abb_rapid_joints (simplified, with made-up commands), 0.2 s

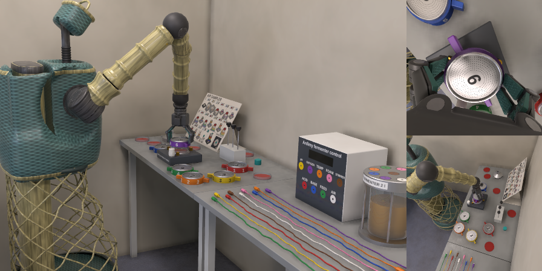R joints 135 13 31 119 -55 -37 21, 613 -52 100, 0 0 -100, 69 -73 0, 106. Torso joints 570. Base. Camera -618 -2487 780, 48 85 -23, 87 -49 2
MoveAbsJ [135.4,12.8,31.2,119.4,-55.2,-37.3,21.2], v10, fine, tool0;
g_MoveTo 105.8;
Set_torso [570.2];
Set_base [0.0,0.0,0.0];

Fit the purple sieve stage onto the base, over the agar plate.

MoveAbsJ [135.3,12.6,30.0,120.7,-56.4,-35.8,21.4], v100, fine, tool0;
g_MoveTo 96.0;
Set_base [0.2,0.0,0.0];
